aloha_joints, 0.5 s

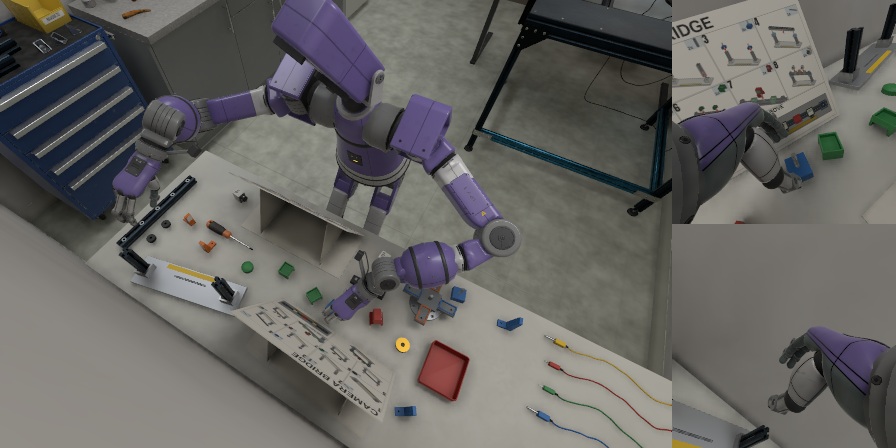R joints 88 55 -32 110 49 -86 24, 576 -299 399, 33 -15 -93, 94 12 31, 53, tips 15 13 124, 24 81 125, 6 81 125, -10 40 66. L joints 74 66 -78 117 47 -38 56, 451 167 76, -7 -30 -95, -97 23 0, 63, tips 15 -8 125, 24 -85 125, 6 -86 125, -10 -40 66. Torso joints 461. Base. Camera 726 316 1063, -45 -25 -85, -50 87 1
[1.285, 1.158, -1.363, 2.049, 0.826, -0.663, 0.973, 0.65, 0.015, -0.008, 0.125, 0.024, -0.085, 0.125, 0.006, -0.086, 0.125, -0.010, -0.040, 0.066, 1.530, 0.966, -0.565, 1.913, 0.847, -1.500, 0.419, 0.56, 0.015, 0.013, 0.124, 0.024, 0.081, 0.125, 0.006, 0.081, 0.125, -0.010, 0.040, 0.066, 0.461, 0.000, 0.000, 0.000]

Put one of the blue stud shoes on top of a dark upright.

[1.201, 1.096, -1.367, 1.975, 0.717, -0.612, 1.011, 0.59, 0.015, -0.010, 0.125, 0.024, -0.083, 0.125, 0.006, -0.083, 0.126, -0.010, -0.040, 0.065, 1.530, 0.966, -0.565, 1.913, 0.847, -1.500, 0.419, 0.56, 0.015, 0.013, 0.124, 0.024, 0.081, 0.125, 0.006, 0.081, 0.125, -0.010, 0.040, 0.066, 0.461, 0.000, 0.000, 0.000]
